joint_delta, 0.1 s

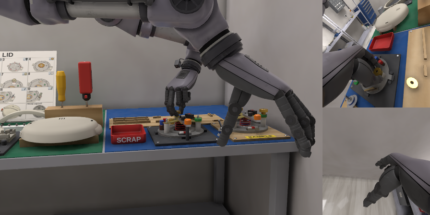R joints 28 -15 58 161 50 -170, 623 -9 113, 0 0 -100, 100 0 0, 96, tips 15 -12 123, 26 105 124, 5 106 125, -16 106 122, -40 102 103. L joints 21 34 47 57 -101 -136, 352 504 57, 0 1 -100, 38 92 1, 20, tips 14 -27 124, 22 -63 125, 5 -61 125, -11 -40 64, -27 -38 58. Torso joints 756. Base. Camera 627 -523 253, -30 94 -17, 95 30 -1

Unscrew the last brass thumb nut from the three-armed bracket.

R499500501499500500500 L376568628693646762485t503488497i499508498m500506498r500500497l500500498 B500500500
